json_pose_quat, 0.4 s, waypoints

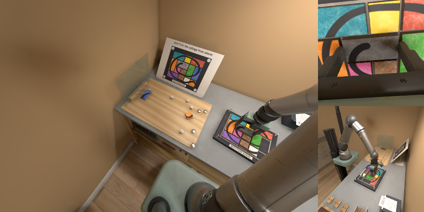R 503 -93 44, 0 -1 -100, -10 -100 0, 89. Base. Camera -6 188 690, 49 30 -82, 53 -85 0
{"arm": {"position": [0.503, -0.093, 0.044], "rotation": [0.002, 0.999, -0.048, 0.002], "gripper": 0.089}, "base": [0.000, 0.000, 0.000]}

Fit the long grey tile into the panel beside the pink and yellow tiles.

{"arm": {"gripper": 0.104}}
